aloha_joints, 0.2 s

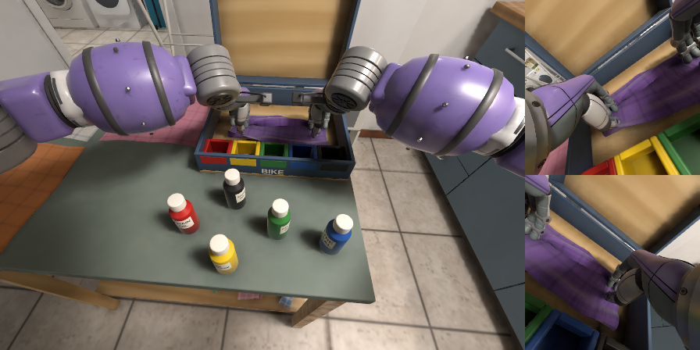R joints 108 33 -81 95 43 -72 64, 630 -84 27, 4 0 -100, 100 4 4, 10, tips 15 34 125, 21 59 126, 4 60 125, -13 60 121. L joints 112 36 -87 98 44 -71 69, 623 95 26, 5 0 -100, -100 0 -5, 10, tips 15 -34 124, 21 -60 126, 4 -59 125, -12 -60 122. Torso joints 319. Base. Head 5 52. Camera 189 7 393, 61 5 -79, 9 -100 0
[1.956, 0.622, -1.516, 1.708, 0.760, -1.237, 1.211, 0.11, 0.015, -0.034, 0.124, 0.021, -0.060, 0.126, 0.004, -0.059, 0.125, -0.012, -0.060, 0.122, 1.892, 0.584, -1.419, 1.662, 0.744, -1.249, 1.111, 0.11, 0.015, 0.034, 0.125, 0.021, 0.059, 0.126, 0.004, 0.060, 0.125, -0.013, 0.060, 0.121, 0.319, 0.000, 0.000, 0.000, 0.088, 0.907]

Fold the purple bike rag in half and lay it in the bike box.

[1.954, 0.626, -1.516, 1.716, 0.760, -1.240, 1.213, 0.12, 0.015, -0.034, 0.125, 0.021, -0.059, 0.125, 0.005, -0.059, 0.125, -0.012, -0.060, 0.122, 1.888, 0.589, -1.421, 1.671, 0.742, -1.252, 1.116, 0.14, 0.015, 0.030, 0.125, 0.021, 0.059, 0.126, 0.004, 0.060, 0.125, -0.013, 0.060, 0.121, 0.319, 0.000, 0.000, 0.000, 0.089, 0.907]
